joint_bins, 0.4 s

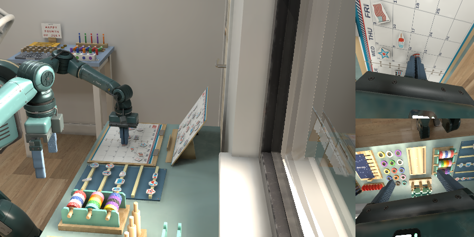R joints 130 68 -93 121 -59 110 -122, 315 -284 295, 0 0 -100, 0 100 0, 110. L joints 92 67 -109 98 -92 73 -68, 445 373 7, 0 0 -100, -99 17 0, 3. Torso joints 326. Base. Camera 576 -1168 795, 5 91 -41, 100 -5 2

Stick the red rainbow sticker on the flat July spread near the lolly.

127 127 128 127 127 127 128 255 130 125 119 124 130 121 127 15 129 128 128 128
